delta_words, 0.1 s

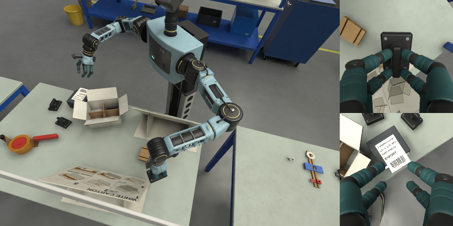R -502 819 865, -36 87 -34, -68 0 73, 34, tips 19 -25 131, 19 25 131, -19 25 131, -19 -25 131. L 3 791 237, 0 100 -3, 41 -3 -91, 11, tips 19 14 130, 19 -13 130, -19 -13 130, -19 13 131. Base. Camera 1835, 6 81 58, 100 -8 0

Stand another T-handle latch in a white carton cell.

R right 0 tipaway 0 open 1i500501500m500500500r500500500 L left 60 up 24 away 58 cw 2 close 11t500489496i500517493m500517492r500483492 B500500500
